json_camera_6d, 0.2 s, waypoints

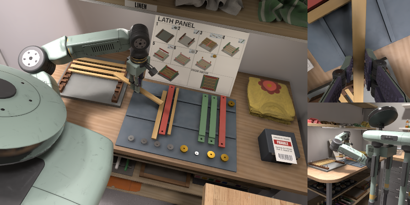R -68 -72 1050, -8 62 78, -61 59 -53, 19. Base. Camera 1682, 8 -63 -77
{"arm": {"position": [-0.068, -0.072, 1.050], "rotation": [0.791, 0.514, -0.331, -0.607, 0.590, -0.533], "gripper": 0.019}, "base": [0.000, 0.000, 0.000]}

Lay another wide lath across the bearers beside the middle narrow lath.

{"arm": {"position": [-0.118, -0.092, 1.061], "rotation": [0.868, 0.427, -0.255, -0.490, 0.650, -0.581], "gripper": 0.009}, "base": [0.000, 0.000, 0.000]}
